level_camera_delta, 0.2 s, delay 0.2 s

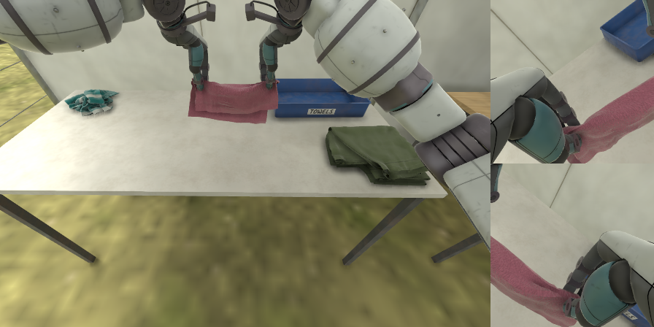R 71 262 604, 1 100 -5, -13 5 99, 3, tips 21 47 152, 30 71 155, 5 71 154. L -136 265 597, 0 100 -6, -7 -6 -100, 4, tips 23 -50 151, 29 -74 154, 5 -75 154. Base. Head 0 46. Camera 544, 0 72 70, 100 0 0

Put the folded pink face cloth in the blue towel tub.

R501500501500500500497t503522492i499484494m501492496 L501500501500500500496t502484494i500513496m500507497 B468540501 E500500
